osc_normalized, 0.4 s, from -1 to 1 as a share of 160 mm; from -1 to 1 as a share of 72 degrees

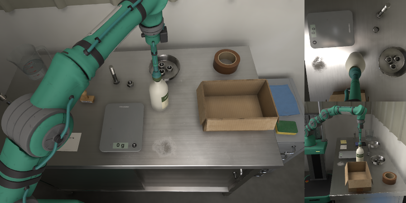R 452 589 206, 0 -1 -100, -10 100 -1, 0. Camera 499 89 829, -8 53 -85, 100 2 -8

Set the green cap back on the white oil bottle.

[0.001, 0.003, -0.126, 0.003, 0.000, 0.000, 1.00]
